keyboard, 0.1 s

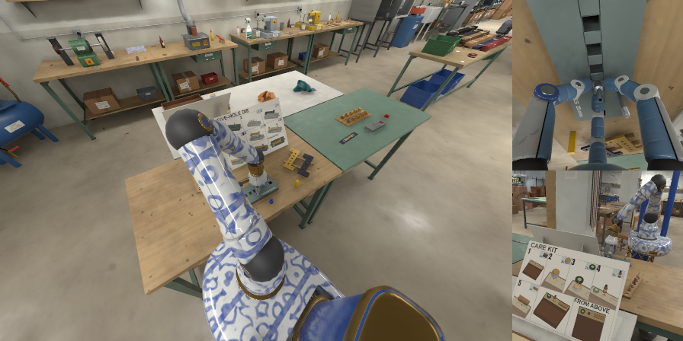R 14 722 502, 8 99 13, 4 -14 99, 18, tips 0 -17 146, 16 9 146, -14 8 146. Base. Camera 761, 0 76 65, 100 0 0

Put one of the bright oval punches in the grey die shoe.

> a5 r14 w2 i1 j1 z7
